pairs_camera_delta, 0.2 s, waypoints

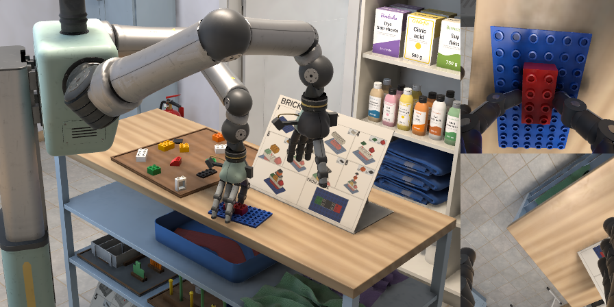R 188 33 1682, -1 92 39, -28 -38 88, 126, tips 0 -75 145, 23 74 147, 0 74 147, -23 74 147. L 17 147 2059, 1 91 42, 54 -36 76, 27, tips 0 24 144, 23 -79 145, 0 -21 145, -23 -79 145. Base. Camera 1835, 1 -92 -39

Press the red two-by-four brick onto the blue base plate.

R: position x=+1 y=+0 z=+0 rotation rx=+0.0 ry=+0.0 rz=-0.1 | L: position x=+0 y=+0 z=+0 rotation rx=+0.1 ry=+0.0 rz=+0.1 grip=-1 thumb thumb_x=+0 thumb_y=+0 thumb_z=+0 index index_x=+0 index_y=+0 index_z=+0 middle middle_x=+0 middle_y=+1 middle_z=+0 ring ring_x=+0 ring_y=+0 ring_z=+0 | base forward=+0 left=+0 turn_left=+0.0
